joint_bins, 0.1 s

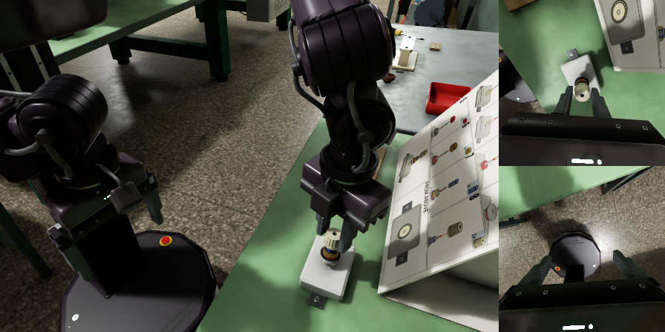R joints -12 -9 -11 120 -31 -113 38, 362 -101 119, 0 0 -100, 0 -100 0, 110. L joints 91 8 -127 58 -58 19 -139, 590 108 92, 0 0 -100, 97 -24 0, 32. Torso joints 795. Base. Camera 696 -209 490, -50 59 -63, 79 62 -4

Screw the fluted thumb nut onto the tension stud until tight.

128 128 128 128 128 128 128 255 128 128 128 127 128 128 128 81 128 128 128 128
